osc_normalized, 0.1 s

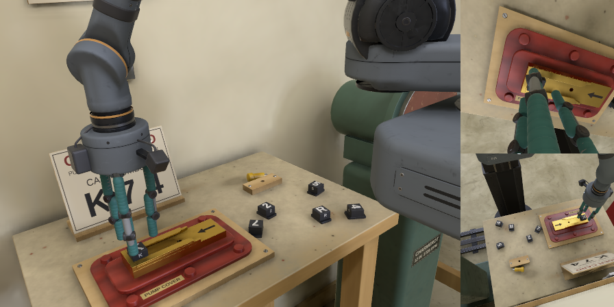R 462 359 951, 0 0 -100, 87 -50 0, 48. Base. Camera -86 520 1318, 77 -51 -38, -58 -82 -6

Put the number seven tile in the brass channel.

[-0.011, -0.144, -0.004, 0.006, 0.001, 0.045, 0.25, 0.000, 0.000, 0.000]
